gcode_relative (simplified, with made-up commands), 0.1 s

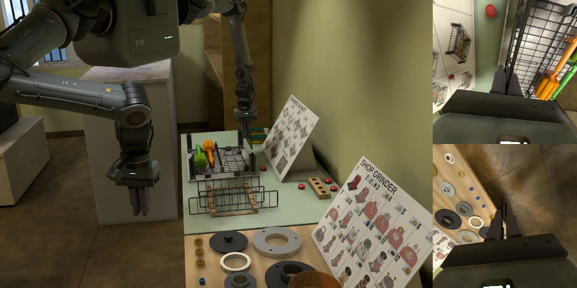R 250 -313 251, 0 0 -100, -94 -34 1, 12. L 66 606 132, 0 0 -100, -80 -59 0, 8. Base. Camera 895 -990 742, -50 80 -34, 86 51 -4

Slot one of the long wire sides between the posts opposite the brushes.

T2 G91 G1 X-0.1 Y-1.1 Z-3.4 A0.1 B0.5 C0.0 S0.3
